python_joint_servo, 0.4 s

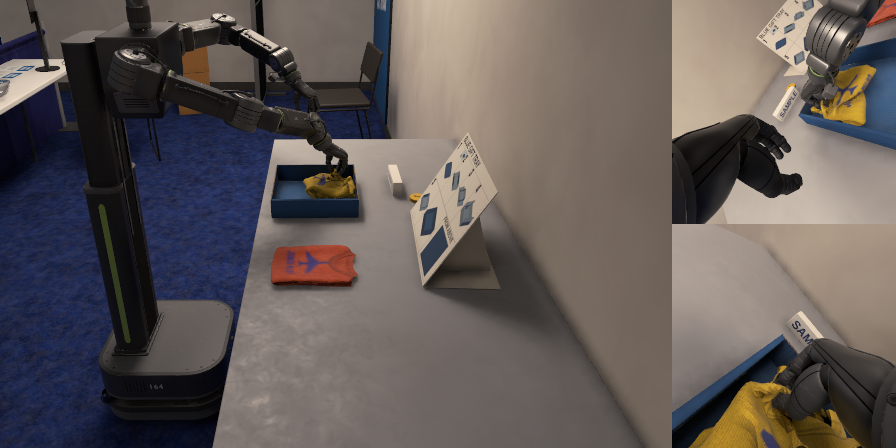R joints 67 -5 -99 46 43 -47 62, 618 90 50, 0 -1 -100, 98 22 0, 1, tips 8 24 104, 18 37 104, 3 39 106, -11 40 103, -23 40 92. L joints 93 70 -107 114 69 -42 26, 509 262 202, 0 0 -100, -89 45 0, 29, tips 13 -19 104, 18 -60 105, 3 -60 105, -10 -60 102, -23 -62 92. Torso joints 796. Base. Camera 572 -1737 808, 2 89 -46, 100 -2 1
right.servo_j([1.172, -0.096, -1.726, 0.808, 0.742, -0.817, 1.084])
right.gripper.move(0.001)
right.move_thumb(0.008, 0.024, 0.104)
right.move_index(0.018, 0.037, 0.104)
right.move_middle(0.003, 0.039, 0.106)
right.move_ring(-0.011, 0.040, 0.103)
right.move_little(-0.023, 0.040, 0.092)
left.servo_j([1.618, 1.221, -1.874, 1.981, 1.202, -0.724, 0.452])
left.gripper.move(0.029)
left.move_thumb(0.013, -0.019, 0.104)
left.move_index(0.018, -0.060, 0.105)
left.move_middle(0.003, -0.060, 0.105)
left.move_ring(-0.010, -0.060, 0.102)
left.move_little(-0.023, -0.062, 0.092)
torso.move(0.796)
base.move(0.000, 0.000, 0.000)

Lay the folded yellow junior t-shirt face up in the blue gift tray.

right.servo_j([1.161, -0.102, -1.713, 0.794, 0.721, -0.818, 1.090])
right.gripper.move(0.000)
right.move_thumb(0.017, 0.062, 0.085)
right.move_index(0.015, 0.018, 0.093)
right.move_middle(0.005, 0.027, 0.099)
right.move_ring(-0.011, 0.039, 0.102)
left.servo_j([1.618, 1.221, -1.873, 1.981, 1.204, -0.725, 0.451])
left.gripper.move(0.028)
left.move_index(0.017, -0.060, 0.105)
